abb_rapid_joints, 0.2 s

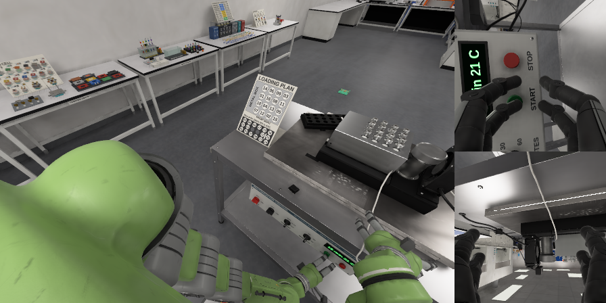R joints -21 -23 38 125 115 111 77, 500 -170 1177, 79 -22 -57, 28 96 0, 126, tips 18 -74 147, 18 74 147, -18 74 147, -18 -74 147. L joints -52 15 -6 42 49 42 -56, 504 -141 807, 90 -33 -28, -26 10 -96, 22, tips 19 19 147, 18 -19 147, -18 -18 146, -18 19 146. Torso joints 833. Base. Head 42 46. Camera 92 53 1681, 52 46 -72, 67 -74 0
T_ROB_R: MoveAbsJ [-20.8,-22.9,38.0,125.1,114.6,111.1,76.6], vmax, fine, tool0;
T_ROB_R: g_MoveTo 126.1;
T_ROB_R: Set_thumb [18.4,-73.9,146.6];
T_ROB_R: Set_index [18.4,73.8,146.7];
T_ROB_R: Set_middle [-18.4,73.7,146.7];
T_ROB_R: Set_ring [-18.4,-73.8,146.7];
T_ROB_L: MoveAbsJ [-52.3,15.3,-6.0,41.9,48.7,42.0,-55.5], vmax, fine, tool0;
T_ROB_L: g_MoveTo 22.1;
T_ROB_L: Set_thumb [18.9,18.8,146.8];
T_ROB_L: Set_index [18.4,-19.3,146.7];
T_ROB_L: Set_middle [-18.4,-18.4,146.1];
T_ROB_L: Set_ring [-18.4,19.2,146.4];
Set_torso [832.9];
Set_base [0.0,0.0,0.0];
Set_head [42.0,46.0];

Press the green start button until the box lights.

T_ROB_R: MoveAbsJ [-20.7,-22.8,37.9,124.9,114.7,111.1,76.6], vmax, fine, tool0;
T_ROB_R: Set_thumb [18.4,-73.8,146.7];
T_ROB_R: Set_index [18.4,73.6,146.7];
T_ROB_R: Set_middle [-18.4,73.6,146.7];
T_ROB_R: Set_ring [-18.4,-73.6,146.7];
T_ROB_L: MoveAbsJ [-51.4,16.5,-6.4,40.6,47.5,41.5,-54.3], vmax, fine, tool0;
T_ROB_L: g_MoveTo 22.2;
T_ROB_L: Set_thumb [18.9,19.0,146.9];
T_ROB_L: Set_index [18.4,-19.2,147.0];
T_ROB_L: Set_middle [-18.4,-18.4,147.0];
T_ROB_L: Set_ring [-18.4,18.5,146.4];
